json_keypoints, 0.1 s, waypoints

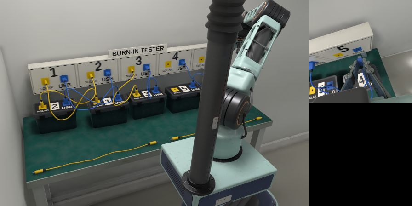R 636 -422 218, 53 1 -85, -1 -100 -1, 17. Camera -530 473 795, 78 -35 -52, -39 -92 4
{"arm": {"points": [572.9, -423.2, 320.3, 636.3, -403.8, 218.7, 636.1, -440.5, 218.2]}}

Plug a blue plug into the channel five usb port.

{"arm": {"points": [585.3, -423.0, 319.0, 648.8, -412.3, 217.2, 648.4, -432.3, 216.8]}}
